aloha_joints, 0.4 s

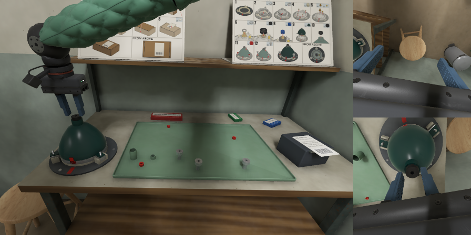R joints 79 15 -107 91 71 -69 81, 737 108 172, 10 0 -99, -1 100 0, 35. L joints 19 70 -30 124 69 -93 42, 571 438 296, 0 0 -100, 0 100 0, 110. Torso joints 929. Base. Camera 256 -224 401, 90 -1 -44, 1 -100 3
[0.339, 1.219, -0.526, 2.169, 1.199, -1.621, 0.736, 1.00, 1.370, 0.265, -1.876, 1.591, 1.243, -1.203, 1.419, 0.32, 0.929, 0.000, 0.000, 0.000]

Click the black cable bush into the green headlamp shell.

[0.339, 1.219, -0.526, 2.169, 1.199, -1.621, 0.736, 1.00, 1.357, 0.256, -1.845, 1.533, 1.360, -1.237, 1.326, 0.32, 0.929, 0.000, 0.000, 0.000]
